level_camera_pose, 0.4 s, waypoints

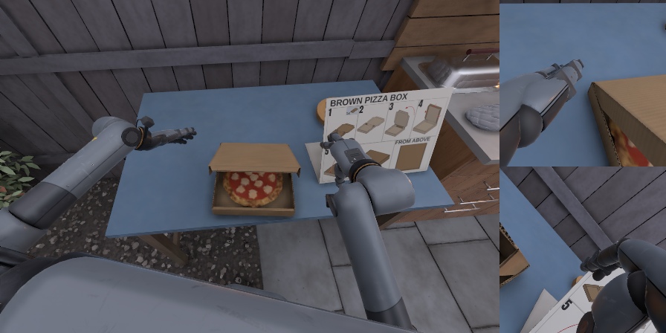R 230 496 346, 13 92 37, -20 -34 92, 96, tips 17 -13 122, 29 105 124, 6 107 125, -13 41 66. L -193 562 421, 66 70 -28, -4 -34 -94, 28, tips 58 -103 74, 33 -143 96, 6 -153 101, -22 -144 97. Base. Head 12 56. Camera 1503, 0 83 56, 100 0 0
R558624337513592537480466592096t500500500i500500500m500500500r500500500 L452640355566570472496466406028t500500500i500500500m500500500r500500500 B500500500 E500500

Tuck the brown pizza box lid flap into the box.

R550619334501598521486479597096i501501500 L455634358569556454498438421028t501500500m500501501 B501500500 E500499
